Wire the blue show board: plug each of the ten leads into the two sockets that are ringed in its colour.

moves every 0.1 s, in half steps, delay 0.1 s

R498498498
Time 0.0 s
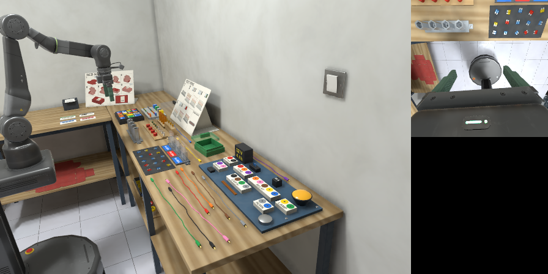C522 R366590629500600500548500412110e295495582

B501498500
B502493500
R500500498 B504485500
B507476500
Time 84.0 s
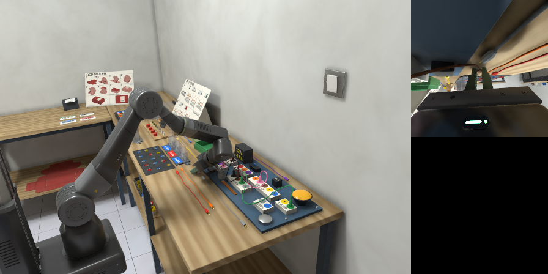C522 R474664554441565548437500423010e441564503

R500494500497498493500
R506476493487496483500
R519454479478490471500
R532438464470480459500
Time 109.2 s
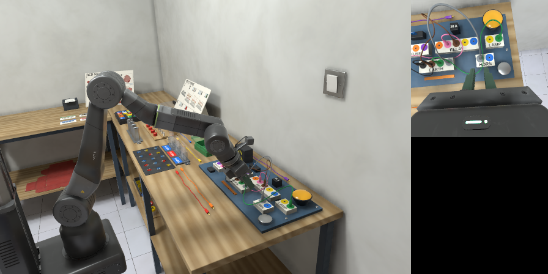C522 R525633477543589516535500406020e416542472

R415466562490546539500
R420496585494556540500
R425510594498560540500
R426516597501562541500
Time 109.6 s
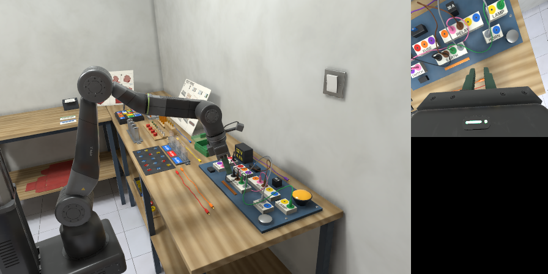C522 R508630492520598500498501400020e411540479

R426518599506562540500
R426518599510562539500
R426518599515562536500
R426518599519560535500
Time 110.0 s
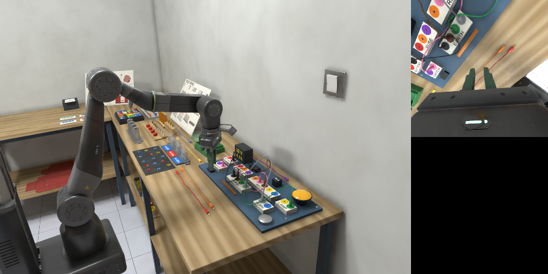C522 R493633513493600504454500411020e414543486

R426518599523560534500
R426518599528560533500
R426522599533560529500
R431532594539552529500
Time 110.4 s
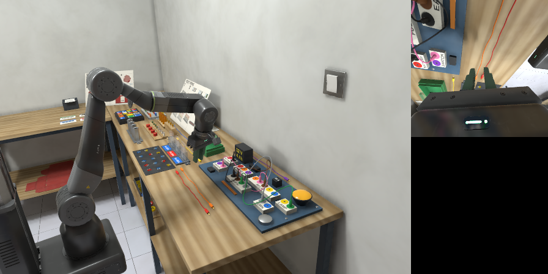C522 R478638533478593529421500439020e412542488

R436546587547540530500
R448554571549526529500
R460554555544514524500
R471548539537508518500
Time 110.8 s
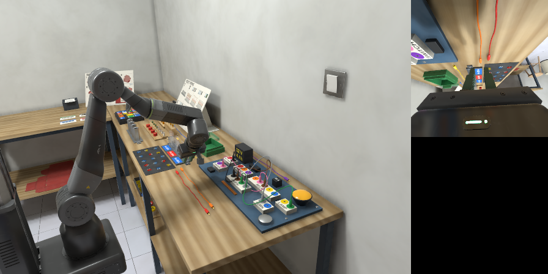C522 R467648548470573561410500456020e416544489

R480538526530504513500
R486524516519502508500
R492510507509500504500
hold
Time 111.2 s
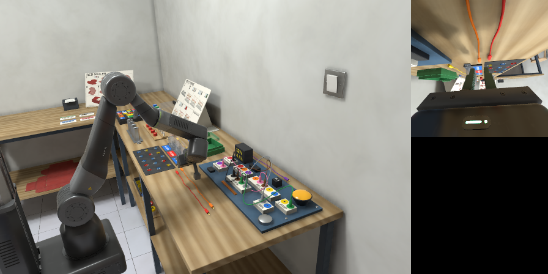C522 R464654552467561572409500458020e423548491

hold
R493514513502500502500
R486530526503502503500
R485536532503502503500
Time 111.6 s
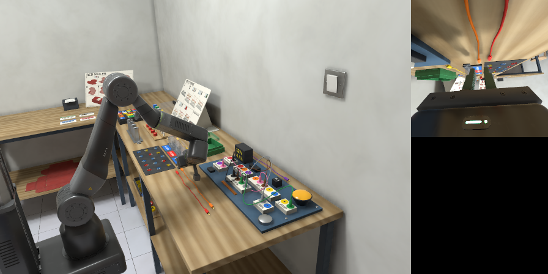C522 R463657555466560573409499458020e425549493

R486528526504502501500
R488524520
R490518516502500500500
R494514511
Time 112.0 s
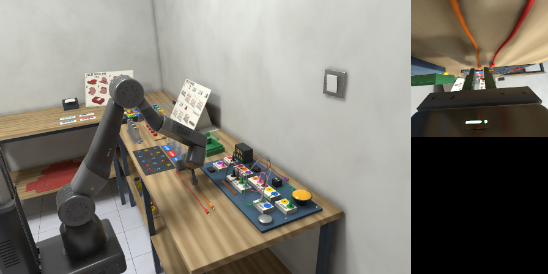C522 R460663560466558574409500459020e428552496

R494510507
R495504503
R495504503
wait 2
R495504503500500500480
